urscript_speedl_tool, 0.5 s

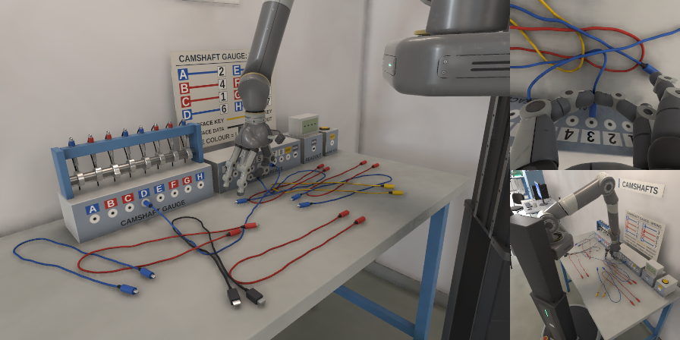R -11 363 983, -3 100 3, -68 1 -73, 0, tips 0 -13 158, 30 95 176, 0 8 160, -30 95 176. Base. Camera 1255, -1 33 95, 100 4 0

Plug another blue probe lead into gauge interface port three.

speedl(in_tool([-0.018, 0.002, -0.006, 0.00, 0.00, 0.00]), a=5)
rq_move(255)
set_thumb([0.000, 0.000, 0.000])
set_index([0.000, 0.000, 0.000])
set_middle([0.000, 0.000, 0.000])
set_ring([0.000, 0.000, 0.000])
set_base([0.000, 0.000, 0.000])
